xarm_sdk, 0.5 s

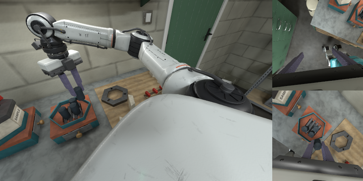R 517 -263 1031, -1 0 -100, 0 -100 0, 32. L 348 310 1255, 0 0 -100, 0 -100 0, 128. Base. Head -62 41. Camera 110 -74 1347, 35 -66 -66, -88 -47 0
right.set_servo_cartesian([517.2, -263.2, 1030.9, 180.0, 0.7, 0.2])
right.set_gripper_position(214)
left.set_servo_cartesian([347.6, 310.1, 1254.6, -179.9, 0.0, 0.0])
left.set_gripper_position(850)
base.move(0.0, 0.0, 0.0)
head.move(-62.0, 41.3)

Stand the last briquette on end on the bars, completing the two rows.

right.set_servo_cartesian([598.8, -205.9, 1016.3, 180.1, 0.1, -0.8])
right.set_gripper_position(175)
left.set_servo_cartesian([347.5, 310.3, 1255.3, -180.0, 0.0, 0.0])
